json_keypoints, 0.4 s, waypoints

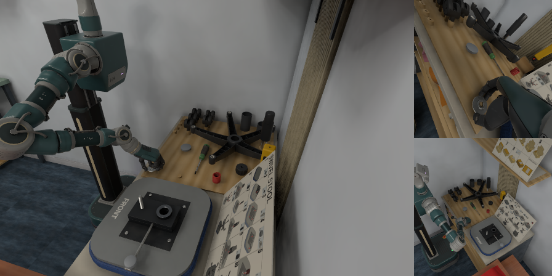R 331 -171 740, 0 -1 -100, 87 50 0, 36, tips 15 19 124, 24 70 125, 6 69 125, -10 40 61, -21 40 55. Base. Camera 741 -842 1429, -20 80 -57, 97 25 2
{"arm": {"points": [330.8, -170.4, 860.3, 306.7, -185.2, 740.4, 355.0, -157.2, 740.3], "thumb": [15.3, 18.8, 124.2], "index": [23.9, 70.5, 124.9], "middle": [5.6, 68.7, 125.3], "ring": [-9.6, 40.3, 61.1], "little": [-21.0, 39.6, 55.1]}, "base": [0.0, 0.0, 0.000]}

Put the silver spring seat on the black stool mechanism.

{"arm": {"points": [330.7, -170.7, 873.9, 312.9, -181.9, 753.9, 348.6, -161.2, 753.8], "thumb": [16.0, 32.4, 121.6], "index": [22.9, 63.5, 123.2], "middle": [5.6, 60.7, 122.6], "ring": [-9.6, 40.8, 57.9], "little": [-21.0, 40.0, 52.8]}, "base": [-0.1, -0.2, 0.000]}
